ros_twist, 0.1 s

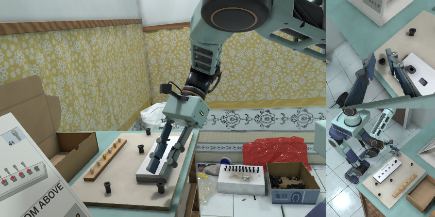R 483 -61 78, 51 52 -69, 71 -70 0, 30. Base. Camera 456 513 396, 1 -96 -29, -99 2 -11

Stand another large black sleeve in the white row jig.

twist: {linear: {x: -0.010, y: 0.004, z: -0.012}, angular: {x: 0.00, y: 0.00, z: 0.00}}
gripper: {position: 0.030}
cmd_vel: {linear: {x: 0.000, y: 0.000}, angular: {z: 0.00}}
